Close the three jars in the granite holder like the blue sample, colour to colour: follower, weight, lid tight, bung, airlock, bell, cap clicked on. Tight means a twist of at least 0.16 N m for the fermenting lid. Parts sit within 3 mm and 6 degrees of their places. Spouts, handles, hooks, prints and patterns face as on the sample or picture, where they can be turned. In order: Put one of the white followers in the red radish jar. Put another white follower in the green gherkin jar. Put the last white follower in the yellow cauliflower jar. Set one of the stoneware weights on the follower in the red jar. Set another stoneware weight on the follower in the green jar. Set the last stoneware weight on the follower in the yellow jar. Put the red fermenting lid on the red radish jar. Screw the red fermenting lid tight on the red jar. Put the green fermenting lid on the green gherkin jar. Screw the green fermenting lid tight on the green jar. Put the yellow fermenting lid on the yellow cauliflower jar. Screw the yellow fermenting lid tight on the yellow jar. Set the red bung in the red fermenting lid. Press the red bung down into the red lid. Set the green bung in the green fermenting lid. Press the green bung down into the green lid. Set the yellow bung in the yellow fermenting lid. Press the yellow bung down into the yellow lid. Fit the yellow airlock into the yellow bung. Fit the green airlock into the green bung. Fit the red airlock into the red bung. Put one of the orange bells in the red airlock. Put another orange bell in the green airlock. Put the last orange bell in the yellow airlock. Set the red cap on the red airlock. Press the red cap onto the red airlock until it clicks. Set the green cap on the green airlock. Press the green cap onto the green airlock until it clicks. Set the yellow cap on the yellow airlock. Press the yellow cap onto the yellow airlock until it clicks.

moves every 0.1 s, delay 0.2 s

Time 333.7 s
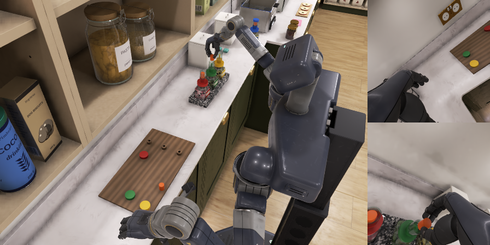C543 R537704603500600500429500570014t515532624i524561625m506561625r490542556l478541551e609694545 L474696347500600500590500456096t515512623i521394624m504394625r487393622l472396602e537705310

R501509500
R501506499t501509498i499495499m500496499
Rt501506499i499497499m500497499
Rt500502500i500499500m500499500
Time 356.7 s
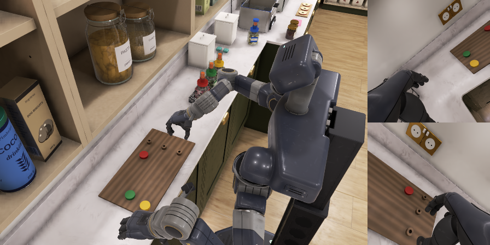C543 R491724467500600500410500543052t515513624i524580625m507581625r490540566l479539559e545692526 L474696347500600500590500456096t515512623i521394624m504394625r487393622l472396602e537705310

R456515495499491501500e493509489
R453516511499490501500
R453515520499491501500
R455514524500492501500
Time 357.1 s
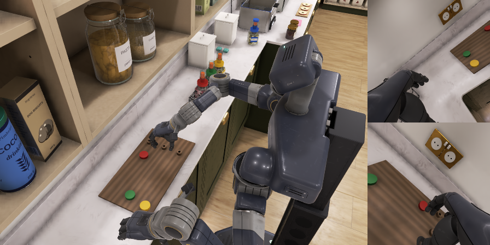C543 R472731462501600500404501529052t515513624i524580625m507581625r490540566l479539559e540694520 L474696347500600500590500456096t515512623i521394624m504394625r487393622l472396602e537705310

R462519522500493501500
R471523517499495501500e500507497
R485521510500497501500
R496515506
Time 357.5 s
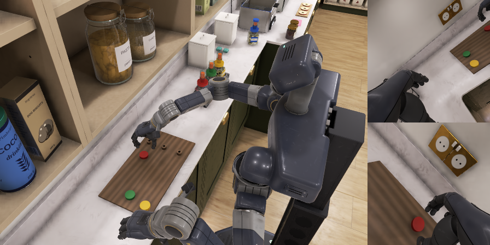C543 R454740471501600500402501519053t515513624i524581625m507581625r490540566l479539559e539697518 L474696347500600500590500456096t515512623i521394624m504394625r487393622l472396602e537705310

R501508503
hold
hold
R501499501
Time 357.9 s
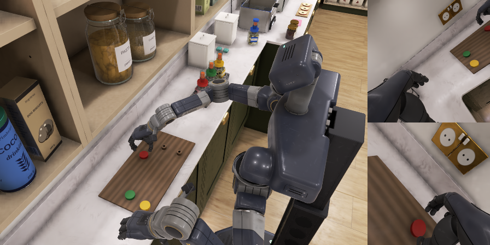C543 R453744472500600500402500518053t515513624i524581625m507581625r490540566l479539559e540699518 L474696347500600500590500456096t515512623i521394624m504394625r487393622l472396602e537705310

hold
hold
R502499502
hold
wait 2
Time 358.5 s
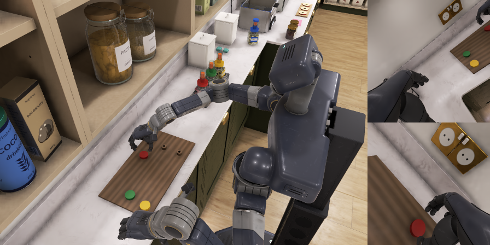C543 R453744472500600500402500518053t515513624i524581625m507581625r490540566l479539559e540699518 L474696347500600500590500456096t515512623i521394624m504394625r487393622l472396602e537705310

R501504501
R501510501
R502517501
R502521501
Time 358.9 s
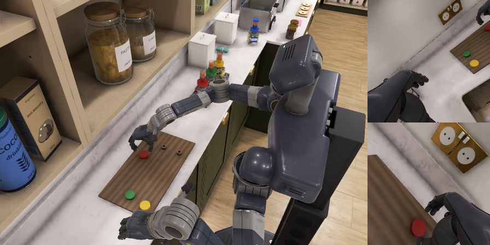C543 R453747472500600500402500518053t515513624i524581625m507581625r490540566l479539559e540700518 L474696347500600500590500456096t515512623i521394624m504394625r487393622l472396602e537705310

R502517502
R502511501t500505500i500496500m500496500e501502500
R501505500i500495500m500495500
Rt500505500i500495500m500495500
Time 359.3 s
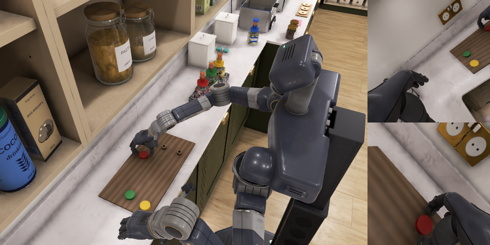C543 R453755473500600500402500518048t515515624i524578625m507579625r490540566l479539559e542703517 L474696347500600500590500456096t515512623i521394624m504394625r487393622l472396602e537705310

Rt500504500i500495500m500495500
Rt500504500i500495500m500495500
Ri500495500m500495500
Rt500499500i500495500m500495500
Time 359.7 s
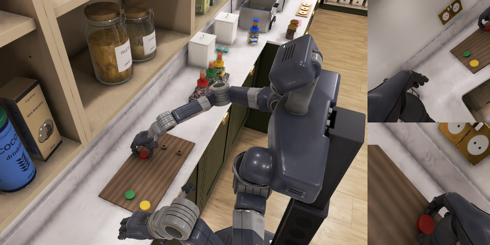C543 R453755472500600500402500518038t515519624i524573625m507573625r490540566l479539559e541703517 L474696347500600500590500456096t515512623i521394624m504394625r487393622l472396602e537705310

Rt500502500i500499500m500499500
Rt500508499i500499499m499498499r500500499l500500499
Rt501513498i500498499m499497498r500500497l500500497
Rt501512498i499496499m500496498l501500497
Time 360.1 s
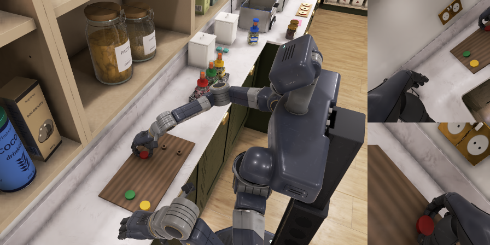C543 R453754472500600500402500518037t515519624i524571625m507572626r490540566l479539559e541703517 L474696347500600500590500456096t515512623i521394624m504394625r487393622l472396602e537705310

R501498501t501511498i499494499m500494498r500500497
R502493501r500500497l501501498
R504486502l500500498
R513479509499502501500r500500497l500500498
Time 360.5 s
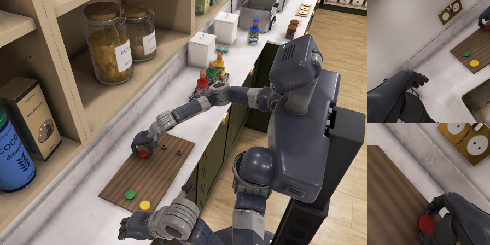C543 R453753473500600500402500518035t515521624i524571625m506572625r490540562l479540556e541703517 L474696347500600500590500456096t515512623i521394624m504394625r487393622l472396602e537705310

R524475517499504500500r500501497l500500498
R534477525500505500500e523494526
R541481529500506500500t500511498r500501498l500501498
R543483531500506499500
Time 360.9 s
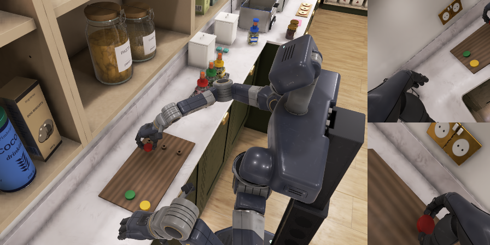C543 R462744479499600500403499523035t515521624i524571625m506572625r490540559l479540553e548701526 L474696347500600500590500456096t515512623i521394624m504394625r487393622l472396602e537705310

R543483531500506499500e535500524
R543484531500506499500m500494499r500501499l500501499e537497523
R543484532500506499500e540497521
R542483533500506500500e541498517
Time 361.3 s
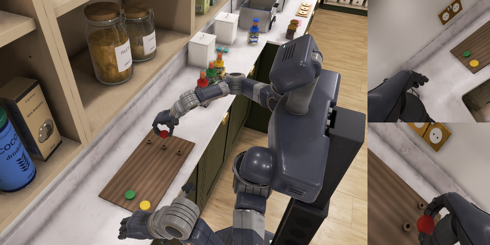C543 R481736493499600500405500532035t515521624i524571625m506572625r490541557l478541552e564700537 L474696347500600500590500456096t515512623i521394624m504394625r487393622l472396602e537705310

R541482535500507500500r500501499e542496515
R538482537500507499500e543494513
R535482539500507499500e542494509
R531482542500507499500e541494506
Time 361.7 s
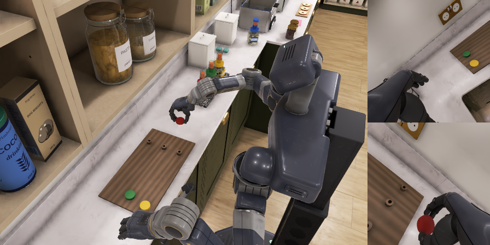C543 R499728508499600500409499542035t515521624i524571625m506572625r490542556l478542551e584699544 L474696347500600500590500456096t515512623i521394624m504394625r487393622l472396602e537705310

R529482543500507499500e540494504
R526481545500507500500e535494501
R522481547500507500500e531493500
R518481548500506500500
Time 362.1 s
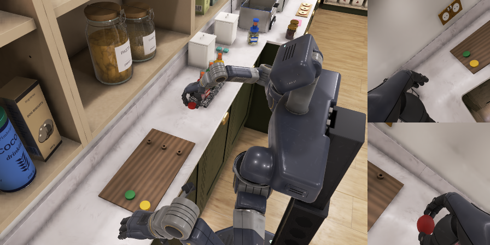C543 R511720527499600500414500551035t515521624i524571625m506572625r490542556l478542551e602697545 L474696347500600500590500456096t515512623i521394624m504394625r487393622l472396602e537705310

R515481549500506500500
R513481550500507499500
R512481550500507499500e509488501
R511482550501507500500e508487501
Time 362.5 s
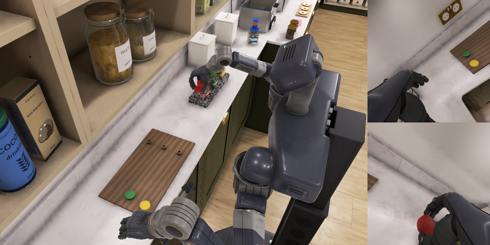C543 R519711552500600499421501561035t515521624i524571625m506572625r490542556l478542551e610694545 L474696347500600500590500456096t515512623i521394624m504394625r487393622l472396602e537705310

R511482549501507501500e503486502
R511483546500507500500e501488502
R509487541500506500500e498489502
R506498526
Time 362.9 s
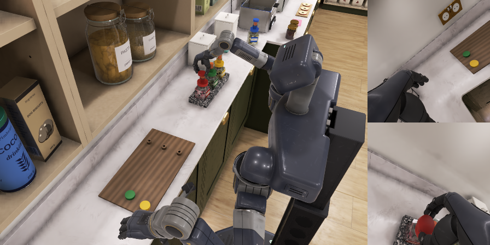C543 R523704571500600499427501568035t515521624i524571625m506572625r490542556l478542551e612688546 L474696347500600500590500456096t515512623i521394624m504394625r487393622l472396602e537705310

R503507511501501500500
R502506503501501500500
R501502500
hold
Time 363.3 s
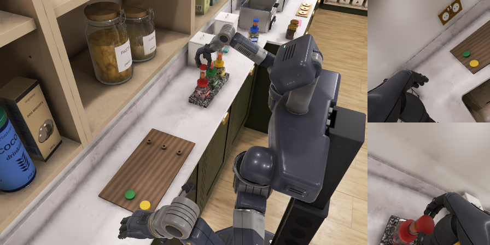C543 R524705579500600499429501570035t515521624i524571625m506572625r490542556l478542551e612688546 L474696347500600500590500456096t515512623i521394624m504394625r487393622l472396602e537705310

hold
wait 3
R501499498
hold
hold
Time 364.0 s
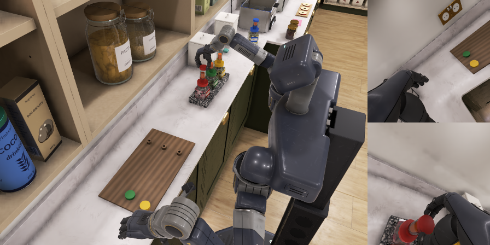C543 R524705579500600500429500570035t515521624i524571625m506572625r490542556l478542551e612688546 L474696347500600500590500456096t515512623i521394624m504394625r487393622l472396602e537705310

hold
R498504502496500497500
R496507503491500493500
R496507503490500491500
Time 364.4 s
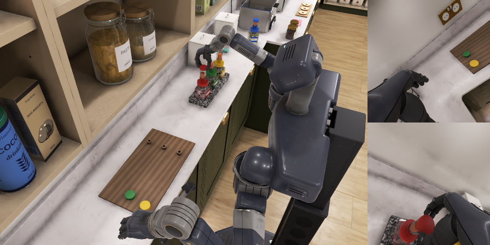C543 R524707579503600495429506570035t515521624i524571625m506572625r490542556l478542551e611687546 L474696347500600500590500456096t515512623i521394624m504394625r487393622l472396602e537705310

R497506502491500491500
R499504500495500494500
R502503499
R504501499
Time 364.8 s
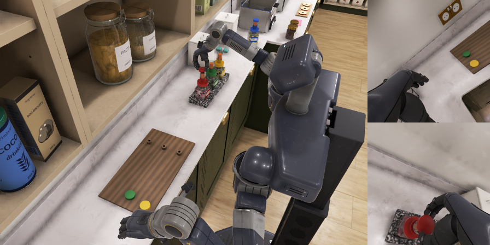C543 R522709579514598484430521569035t515521624i524571625m506572625r490542556l478542551e603683548 L473696347500600500590500456096t515512623i521394624m504394625r487393622l472396602e537705310

R503500498
R502500498
R503500498501500501500
R503501497504500505500
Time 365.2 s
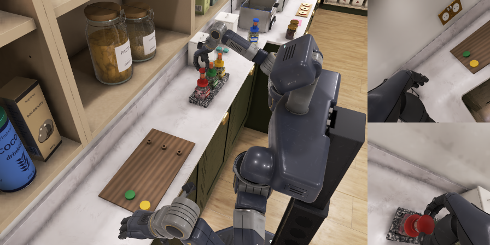C543 R523709579514598485431521569035t515521624i524571625m506572625r490542556l478542551e604684547 L474696347500600500590500456096t515512623i521394624m504394625r487393622l472396602e537705310

R503501497507500508500
R504501497509500509500
R503502498509500509500e520513494
R502502499505500506500
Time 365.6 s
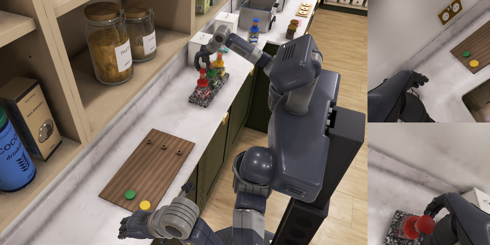C543 R524710578504600494429507570035t515521624i524571625m506572625r490542556l478542551e610689546 L474696347500600500590500456096t515512623i521394624m504394625r487393622l472396602e537705310

R501500499
hold
hold
R501500499t501517496i499492498m500491497
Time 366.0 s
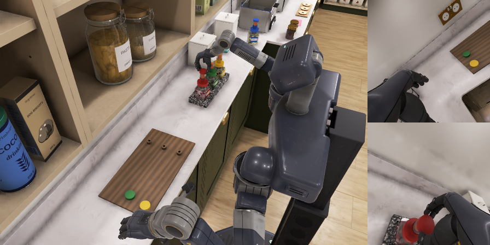C543 R524711578499600499429500570035t515521624i524571625m506572625r490542556l478542551e614691545 L474696347500600500590500456096t515512623i521394624m504394625r487393622l472396602e537705310

Rt501519496i499491498m500490497r500500501
Rt500506499i500497500m500497499r500500501
R501500500t500499500i500501500m500501500r500500499
Rt500497500i500503500m500503500r500500499
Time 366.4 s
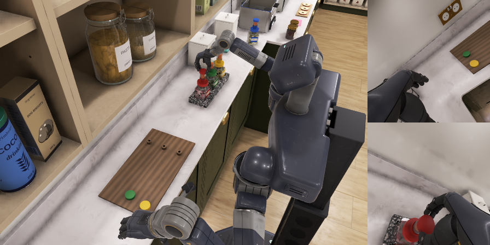C543 R524711578499600499429500570035t515521624i524571625m506572625r490542557l478542551e614691545 L474696347500600500590500456096t515512623i521394624m504394625r487393622l472396602e537705310

Rt500497500i500504500m500504500
R501495499501500500500t500496500i500504500m500504500
R501491500501500499500t500497500i500504500m500504500r500499502l500499501
R502489500m500502500r500498506l500500503
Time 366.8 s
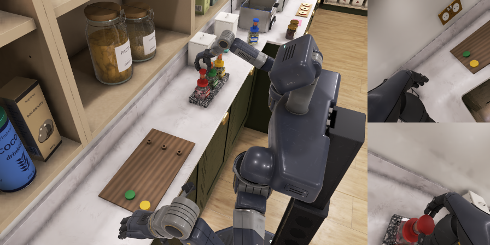C543 R524710578499600499429500570043t515517624i524575625m506576625r490542556l478542551e613691545 L474696347500600500590500456096t515512623i521394624m504394625r487393622l472396602e537705310

R502490500t500506500i500496500m500495500r500498510l501498508
Rt500513500i500488500m500488500l501498507
R501498500i500488500m500488500
Rt500511500i500489500m500489500
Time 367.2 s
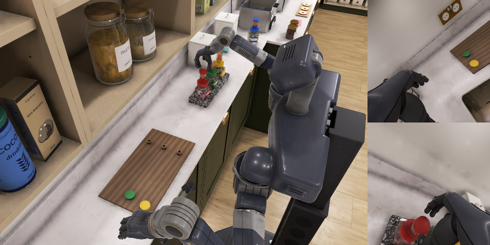C543 R524707579500600500429500570035t515522624i524572625m506572626r491540565l479539558e613689545 L474696347500600500590500456096t515512623i521394624m504394625r487393622l472396602e537705310

Rt501505499i499497500m500496499r500500499
Rt503523492i498489496m499488495r500500498l500500498
Rt500501500i500499500m500499500r499500500l500500501
Rt501514495i499491497m500492497r500501499l500500499
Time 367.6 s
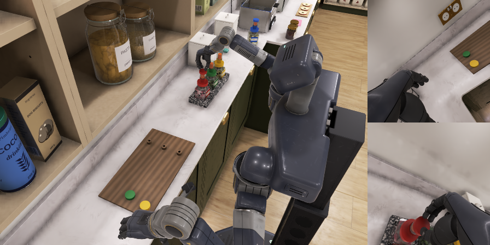C543 R524707579500600500429500570001t516541621i523558623m506558623r490540565l479539558e613689545 L474696347500600500590500456096t515512623i521394624m504394625r487393622l472396602e537705310

Rt499491504i501503502m500504502r500500501l500500501
Rt500506498i500497499m500496499r500500499l500500499
Rt499490503i501505502m500505502r500500501l500500501
R501502499
